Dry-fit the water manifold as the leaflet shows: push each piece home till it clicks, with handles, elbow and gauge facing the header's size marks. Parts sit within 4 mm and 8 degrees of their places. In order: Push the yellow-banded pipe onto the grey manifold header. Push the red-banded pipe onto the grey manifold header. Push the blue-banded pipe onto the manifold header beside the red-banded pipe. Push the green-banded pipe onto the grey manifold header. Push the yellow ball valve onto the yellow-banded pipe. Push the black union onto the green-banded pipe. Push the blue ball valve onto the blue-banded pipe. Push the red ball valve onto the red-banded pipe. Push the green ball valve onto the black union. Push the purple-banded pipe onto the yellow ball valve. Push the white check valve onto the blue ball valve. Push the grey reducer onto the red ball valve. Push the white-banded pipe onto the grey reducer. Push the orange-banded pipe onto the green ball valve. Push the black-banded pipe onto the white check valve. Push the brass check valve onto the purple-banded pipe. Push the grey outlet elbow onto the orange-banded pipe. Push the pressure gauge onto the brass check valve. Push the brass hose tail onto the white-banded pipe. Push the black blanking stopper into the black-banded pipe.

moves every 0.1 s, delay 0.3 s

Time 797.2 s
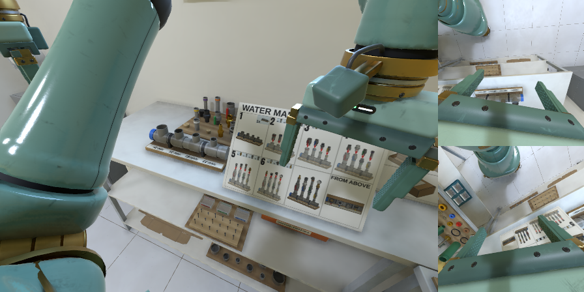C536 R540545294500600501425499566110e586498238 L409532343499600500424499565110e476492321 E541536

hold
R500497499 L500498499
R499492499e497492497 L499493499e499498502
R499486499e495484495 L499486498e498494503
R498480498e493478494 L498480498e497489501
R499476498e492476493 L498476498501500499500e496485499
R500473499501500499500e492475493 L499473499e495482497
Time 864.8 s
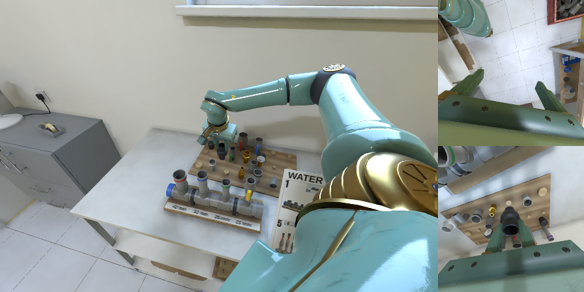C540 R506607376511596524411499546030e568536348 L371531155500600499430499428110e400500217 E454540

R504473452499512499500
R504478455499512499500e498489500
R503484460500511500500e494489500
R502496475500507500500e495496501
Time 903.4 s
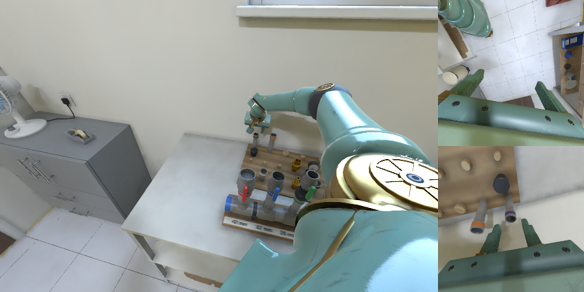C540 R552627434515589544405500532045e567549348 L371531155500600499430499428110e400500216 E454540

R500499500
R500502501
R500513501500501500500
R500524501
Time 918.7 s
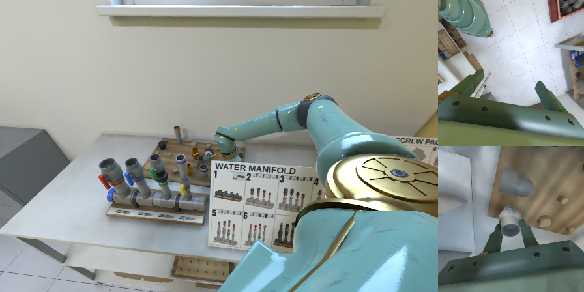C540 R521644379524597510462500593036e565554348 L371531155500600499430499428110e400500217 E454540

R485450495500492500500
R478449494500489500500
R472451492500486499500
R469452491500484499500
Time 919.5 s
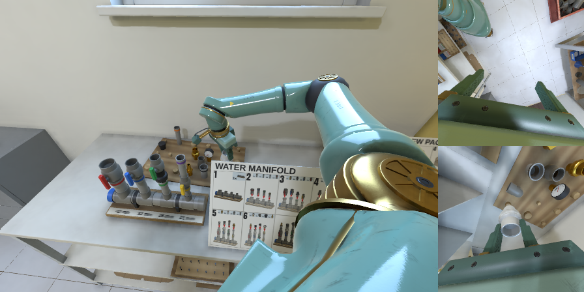C540 R507610374520597516440499580036e564540349 L371531155500600499430499428110e400500217 E454540

R462472488500481500500
R462472487500480500500
R463473487500481500500
R463472488500481500500
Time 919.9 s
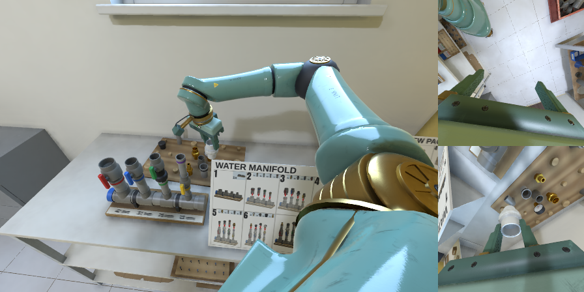C540 R492594369515597520421500561036e553531350 L371530155500600499430499428110e401499216 E454540

R463473488500481500500
R463473488500481501500
R463473487500481501500
R463477487500481501500
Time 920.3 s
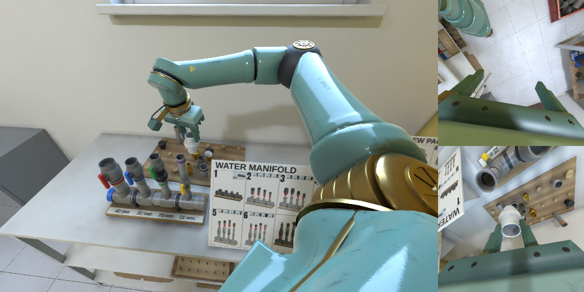C540 R476583364510597524407500536036e541524350 L371530155500600499430499428110e401499216 E454540

R463483487500481500500
R462489487500481500500
R462494487500481501500
R463497487500481501500
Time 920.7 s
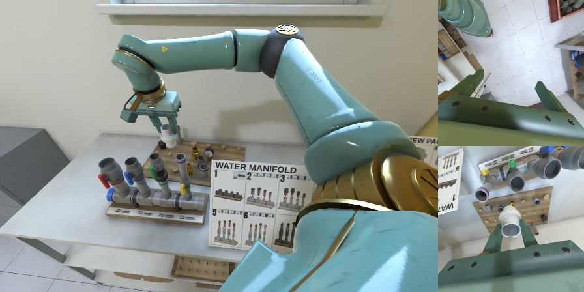C540 R460573358502597526400500508036e529518347 L371530155500600499430499428110e401499216 E454540

R464497487500481501500
R464499487500481500500
R468503488500483500500
R480508492500490501500
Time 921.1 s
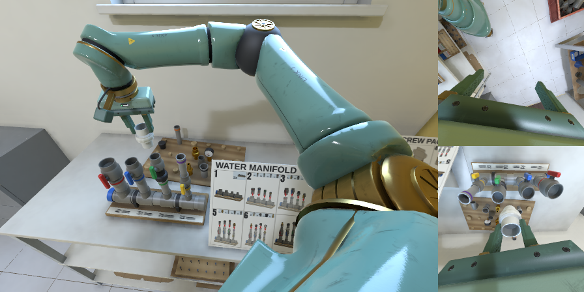C540 R443570353495597525402500480036e517518343 L371530155500600499430499428110e401499216 E454540

R494511498
R501508500
R502503500
hold
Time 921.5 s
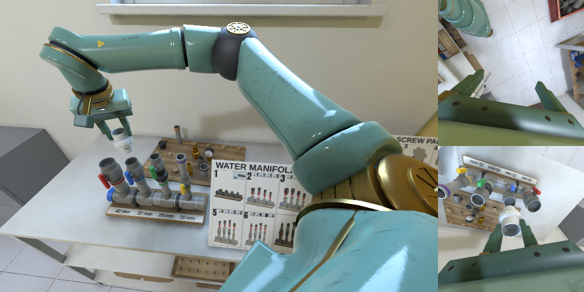C540 R432572349490597524408500462036e510520341 L371530155500600499430499428110e401499216 E454540

hold
R500510499
R501519499
R501521499
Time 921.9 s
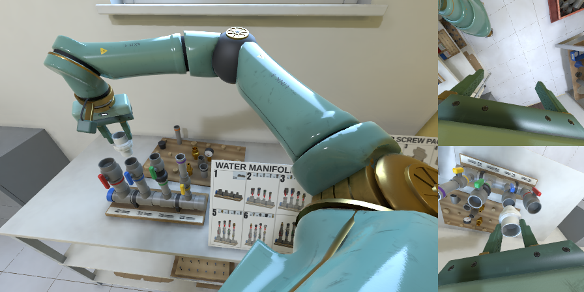C540 R433574349490597524408500462036e510520341 L371530155500600499430499428110e401499216 E454540

R500516500
R501514499
R501514499e499511502
R500515500e499512502
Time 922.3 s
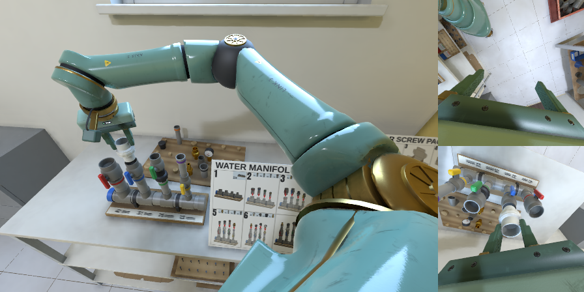C540 R432581348490597524408500462036e510524342 L371530155500600499430499428110e401499216 E454540

R500514500e498509501
R501509500501499500500e500505501
Re500505501
hold
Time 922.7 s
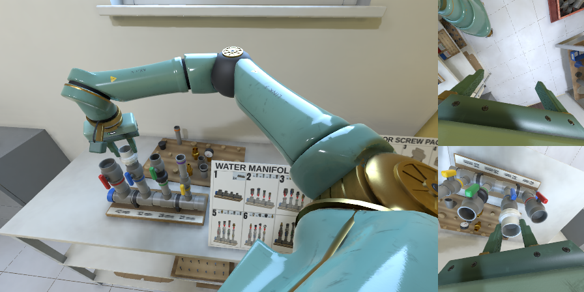C540 R432588349490597524408500462036e509529343 L371531155500600499430499429110e400500217 E454540

hold
hold
R500503500
R500499500
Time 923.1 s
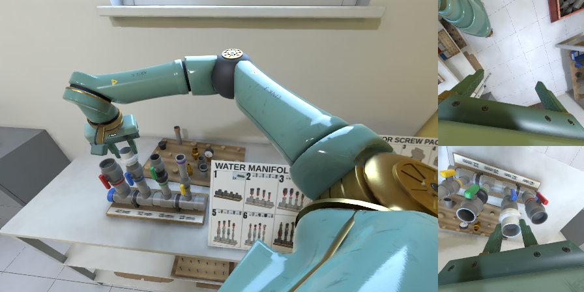C540 R432587349490596524408500461036e509529343 L371531155500600499430499428110e400500217 E454540

R500498499
hold
hold
R500498499500500499518
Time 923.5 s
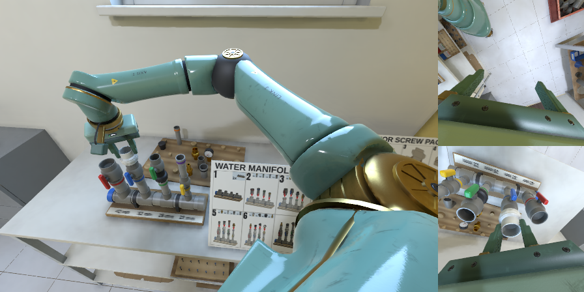C540 R432587348490596524408500461036e510529342 L371531155500600499430499428110e400500216 E454540

hold
hold
hold
R502492501500501500500
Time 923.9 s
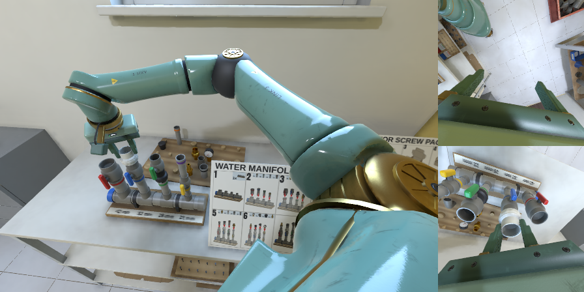C540 R432587348490597524408500461054e509528342 L371531155500600499430499428110e400500216 E454540

R503479503
R512477512500504500494
R526488527500509500500
R535503537500512500500
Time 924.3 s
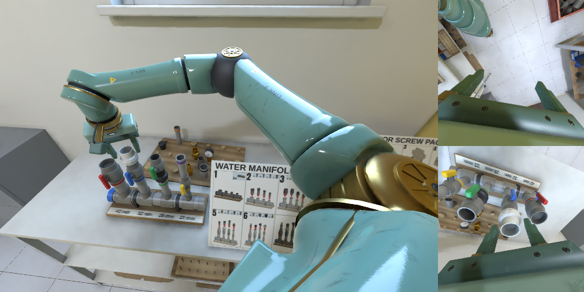C540 R433585348490597524408500462054e510526342 L371531155500600499430499428110e400500216 E454540

R538515540500512500500
R536524537500512500500
R533529534500511500500
R532531533500511499500
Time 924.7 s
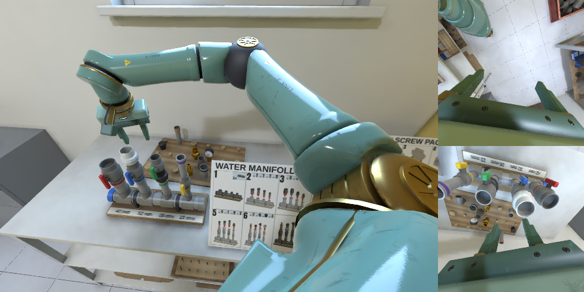C540 R443582360493596525403500474048e521526347 L371531155500600499430500428110e400500217 E454540

R533531533500511500500
R532533532500510500500
R531535532500510500500
R529538530500510500500
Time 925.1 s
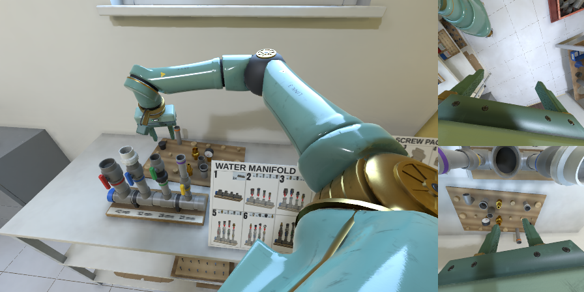C540 R458594375498597526400500491048e531533350 L371531155500600499430500428110e400500217 E454540

R526541526501509500500
R524544524501508500500
R522545523500507500500
R520542521500506500500
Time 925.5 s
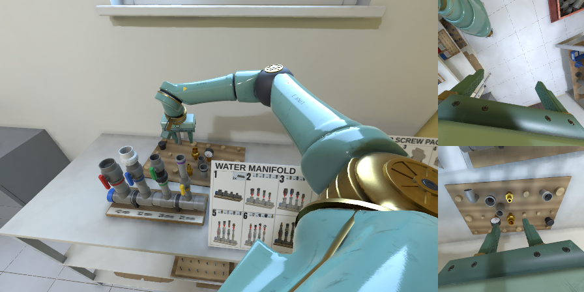C540 R471610389502597525400500505048e536542351 L371531155500600499430499428110e400500216 E454540

R517534517501505500500
R511522511501504500500
R505510504
hold
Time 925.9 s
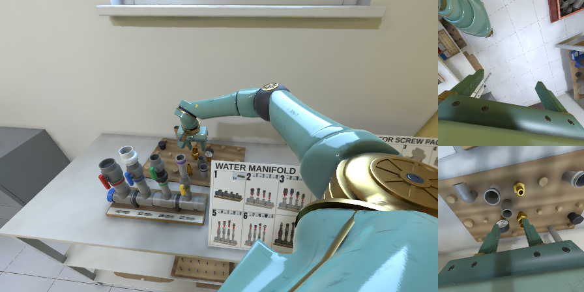C540 R480628398505597525401501516048e536552351 L371531155500600499430499428110e400500216 E454540

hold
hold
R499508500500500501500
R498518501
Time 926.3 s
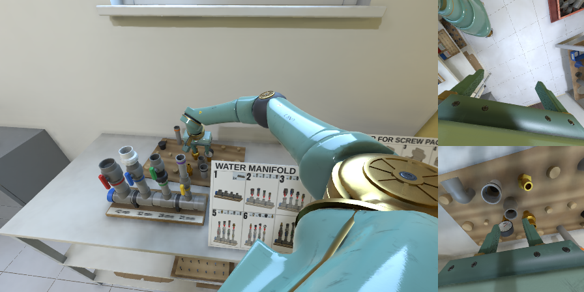C540 R482633400505597525402501518048e536553350 L371531155500600499430499428110e400500217 E454540

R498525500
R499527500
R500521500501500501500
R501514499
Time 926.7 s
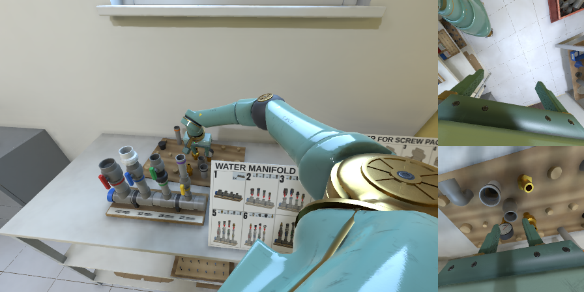C540 R481638401505597525402500518048e533557349 L371531155500600499430499428110e400500217 E454540

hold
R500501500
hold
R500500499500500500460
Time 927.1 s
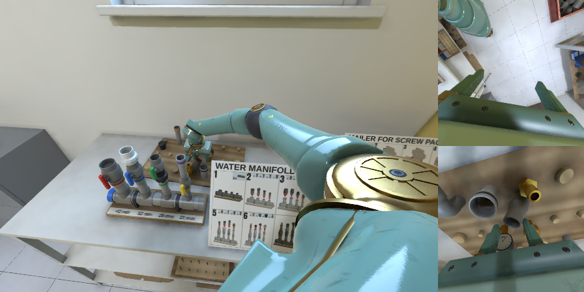C540 R481646401504597526402499518048e532561348 L371531155500600499430499428110e400500216 E454540

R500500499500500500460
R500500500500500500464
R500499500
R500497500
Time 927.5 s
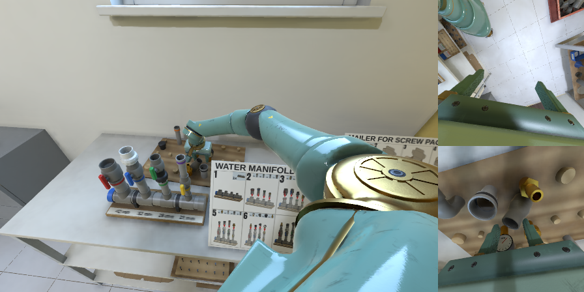C540 R481646400504597526402499518021e532561348 L371531155500600499430499428110e400500216 E454540

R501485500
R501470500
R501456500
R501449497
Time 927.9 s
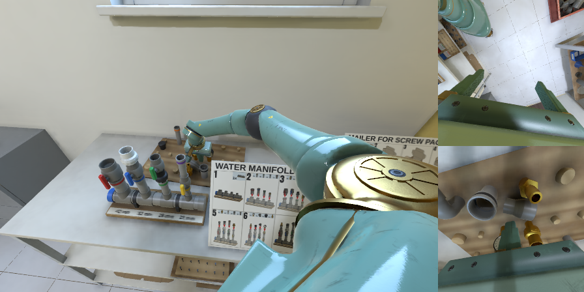C540 R481645400504597526402499518000e533560349 L371531155500600499430499428110e400500216 E454540

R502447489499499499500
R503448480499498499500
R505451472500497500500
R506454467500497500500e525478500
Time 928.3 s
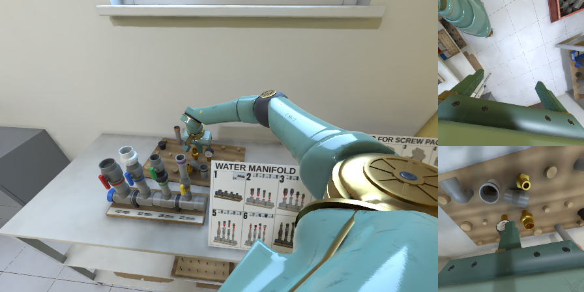C540 R481626400504596526402499518000e540548351 L371531155500600499430499428110e400500216 E454540

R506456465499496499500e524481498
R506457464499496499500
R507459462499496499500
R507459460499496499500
